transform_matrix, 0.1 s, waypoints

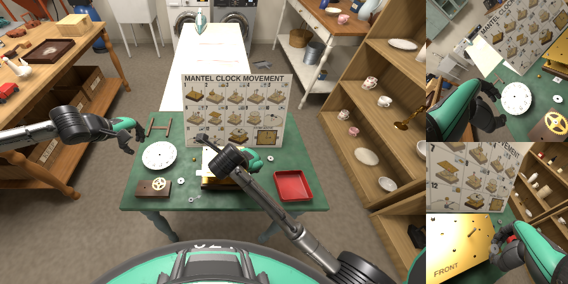R 369 -91 969, 1 1 -100, 70 -71 0, 17, tips 15 29 124, 24 61 125, 6 61 125, -10 40 62, -21 39 56. L 426 252 1032, 1 1 -100, -97 25 0, 36, tips 15 -21 124, 23 -72 125, 6 -72 125, -10 -40 66, -22 -40 60. Base. Head 0 52. Camera 77 0 1489, 62 0 -78, 0 -100 0
right matrix: 0.711 0.703 0.012 0.369 0.703 -0.711 0.005 -0.091 0.013 0.005 -1.000 0.969; gripper: 0.017; thumb: 0.015 0.029 0.124; index: 0.024 0.061 0.125; middle: 0.006 0.061 0.125; ring: -0.010 0.040 0.062; little: -0.021 0.039 0.056
left matrix: -0.250 -0.968 0.005 0.426 -0.968 0.250 0.008 0.252 -0.009 -0.003 -1.000 1.032; gripper: 0.036; thumb: 0.015 -0.021 0.124; index: 0.023 -0.072 0.125; middle: 0.006 -0.072 0.125; ring: -0.010 -0.040 0.066; little: -0.022 -0.040 0.060
base: 0.000 0.000 0.000
head: 0.002 0.899

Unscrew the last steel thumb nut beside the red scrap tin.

right matrix: 0.706 0.708 0.007 0.369 0.708 -0.706 0.005 -0.091 0.009 0.001 -1.000 0.969; gripper: 0.004; thumb: 0.016 0.039 0.122; index: 0.023 0.055 0.124; middle: 0.006 0.055 0.123; ring: -0.010 0.040 0.058; little: -0.021 0.039 0.053
left matrix: -0.250 -0.968 0.005 0.427 -0.968 0.250 0.008 0.253 -0.009 -0.003 -1.000 1.032; little: -0.021 -0.040 0.059
head: -0.011 0.887
